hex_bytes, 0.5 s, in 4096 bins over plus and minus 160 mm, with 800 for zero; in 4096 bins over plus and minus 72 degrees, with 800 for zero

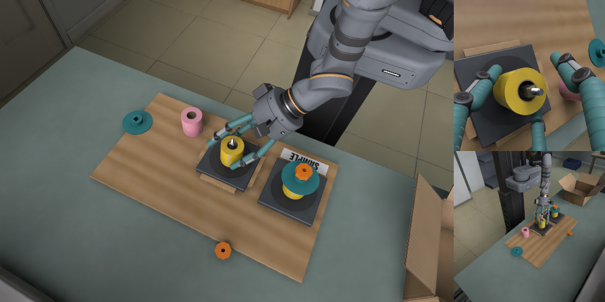R 17 608 381, -65 76 -6, -76 -65 -6, 80. Camera 687, 3 85 52, 100 -3 0

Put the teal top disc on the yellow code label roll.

7C59856C28247FF7D85F6
